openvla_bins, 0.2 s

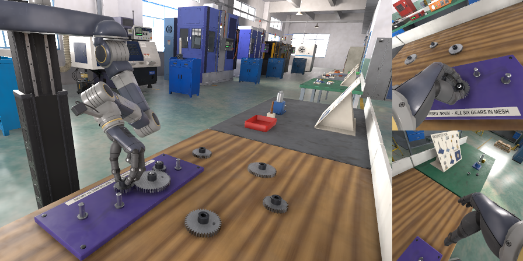R -354 -39 296, 29 91 28, -38 38 -84, 96, tips 15 -12 123, 21 106 124, 4 106 125, -13 107 122, -28 104 102. L -189 126 618, -11 99 4, -96 -12 25, 18, tips 15 -30 124, 23 -63 125, 5 -62 125, -10 -43 56, -22 -42 51. Base. Camera 379, 5 -94 -33

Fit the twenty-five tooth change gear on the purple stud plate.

128 128 128 128 128 128 255 128 128 128 128 128 128 128 128 128 128 128 128 128 128 128 128 129 128 128 128 128 9 127 132 130 128 127 129 128 126 129 128 128 128 128 128 128 128 128 128
